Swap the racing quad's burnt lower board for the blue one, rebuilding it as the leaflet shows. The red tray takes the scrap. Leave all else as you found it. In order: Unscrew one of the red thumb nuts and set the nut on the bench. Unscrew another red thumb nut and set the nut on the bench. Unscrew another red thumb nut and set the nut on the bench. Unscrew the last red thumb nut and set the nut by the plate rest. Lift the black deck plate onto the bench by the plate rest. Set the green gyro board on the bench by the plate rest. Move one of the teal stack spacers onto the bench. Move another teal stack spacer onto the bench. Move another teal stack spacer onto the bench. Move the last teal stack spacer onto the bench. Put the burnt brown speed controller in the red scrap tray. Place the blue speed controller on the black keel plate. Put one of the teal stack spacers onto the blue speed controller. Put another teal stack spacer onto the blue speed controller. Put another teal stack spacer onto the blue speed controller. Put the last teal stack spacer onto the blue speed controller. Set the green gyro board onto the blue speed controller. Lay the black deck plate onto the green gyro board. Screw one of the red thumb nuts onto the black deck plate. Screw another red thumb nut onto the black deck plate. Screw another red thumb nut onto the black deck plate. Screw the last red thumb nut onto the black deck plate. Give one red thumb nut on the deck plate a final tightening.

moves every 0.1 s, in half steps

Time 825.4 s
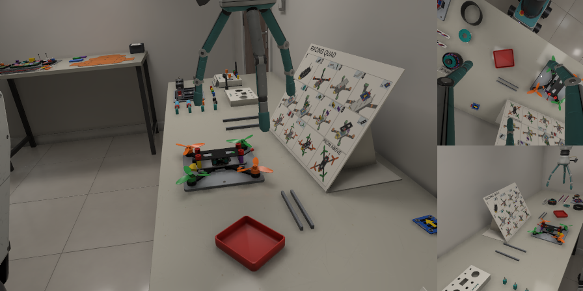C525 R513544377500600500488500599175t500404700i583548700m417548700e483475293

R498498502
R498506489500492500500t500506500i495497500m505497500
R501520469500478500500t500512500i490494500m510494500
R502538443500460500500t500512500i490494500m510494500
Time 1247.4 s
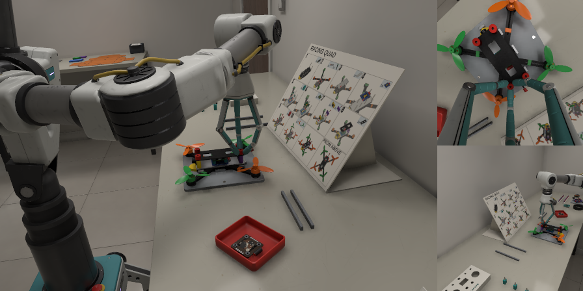C525 R510595438500600500589500546010t500489699i511506699m490507699e473536358

R498496502500632500500
R498496502500646500500
R498498502500650500500t500507498i491496497m508493497e498496498
R498498502500652498500i490496496m509492496
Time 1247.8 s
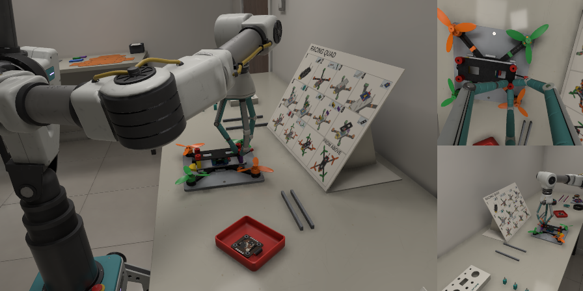C525 R510595438499600500593501464010t500489699i511506699m490506699e473536358

R498496502500652498500t500508497i489495496m510492496
R498498502500652500500t500509497
R498498502500652500500
R498498502500652500500
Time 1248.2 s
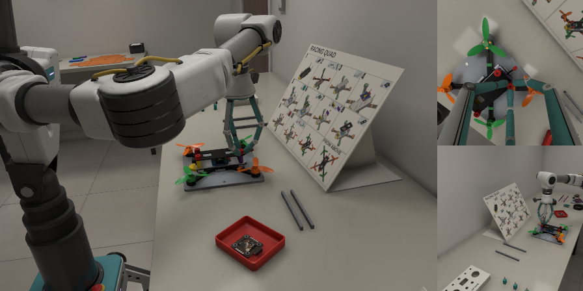C525 R510595438500600500531500405010t500489699i510506699m490506699e473536358

R498496502500650500500e500496500
R498496502500650500500
R498496502500650500500
R498498502500652500500
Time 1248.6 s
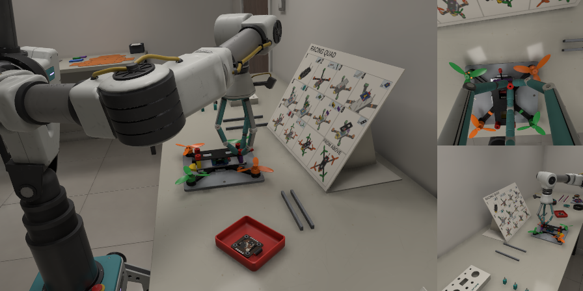C525 R510595438500600500446500416010t500489699i510506699m491506699e473535358

R498498502500652500500
R496498501500652500500e498496498
R496496501500652500500
R496496501500652500500
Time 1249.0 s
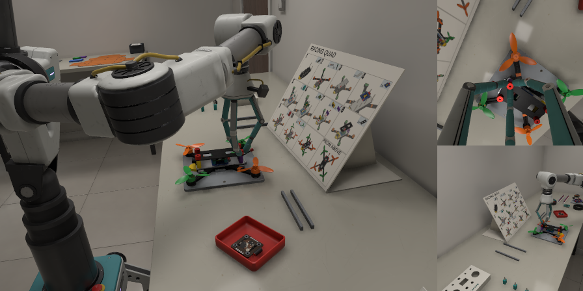C525 R510595438500600500401500490010t500489699i510506699m490506699e473534358

R498496502500650500500
R498498502500650500500
R498496502500650500500
R498496502500652500500e500494500
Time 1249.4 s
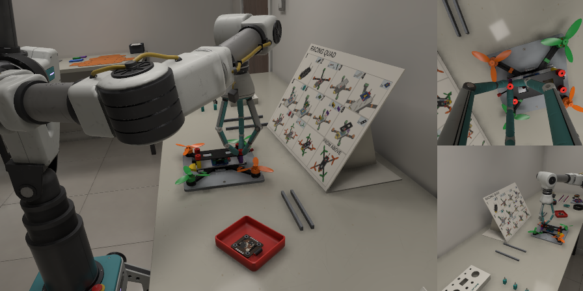C525 R510595438500600500429500571010t500489699i510506699m490506699e473534358

R498496502500652500500
R498498502500644500500
R496498501500602500500
R498498502500554500500
